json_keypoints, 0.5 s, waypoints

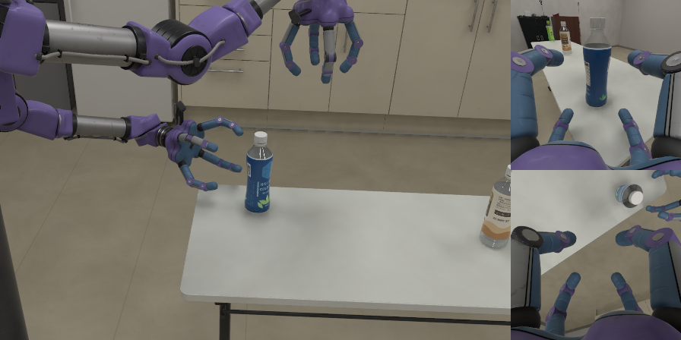R 773 -191 396, 5 -2 -100, 47 88 1, 90, tips 0 -55 179, 55 0 179, 0 55 179, -55 0 179. L 632 -13 110, 37 -93 0, -65 -26 71, 134, tips 0 77 178, 77 0 179, 0 -77 179, -77 0 179. Camera -117 -1163 883, 51 69 -51, 82 -58 4
{"right": {"points": [766.8, -188.9, 515.6, 747.5, -240.1, 395.5, 798.9, -142.8, 396.2], "thumb": [0.0, -54.9, 178.7], "index": [54.7, 0.2, 178.8], "middle": [-0.2, 54.7, 178.8], "ring": [-54.8, 0.1, 178.9]}, "left": {"points": [587.5, 98.7, 110.9, 581.4, -33.0, 165.2, 682.0, 7.3, 55.8], "thumb": [0.0, 76.9, 178.4], "index": [77.2, -0.3, 178.6], "middle": [-0.2, -76.8, 178.7], "ring": [-76.9, 0.0, 178.6]}}

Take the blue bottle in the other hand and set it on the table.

{"right": {"points": [766.8, -188.7, 515.5, 747.7, -239.9, 395.5, 798.8, -142.9, 396.0], "thumb": [0.0, -55.0, 178.6], "index": [54.3, 0.2, 178.7], "middle": [-0.2, 54.0, 178.8], "ring": [-54.1, 0.1, 178.8]}, "left": {"points": [571.4, 140.8, 130.9, 564.5, 9.6, 186.4, 665.8, 48.6, 77.0], "thumb": [0.0, 77.0, 178.4], "index": [77.6, -0.2, 178.6], "middle": [-0.3, -76.9, 178.6], "ring": [-77.3, 0.0, 178.4]}}
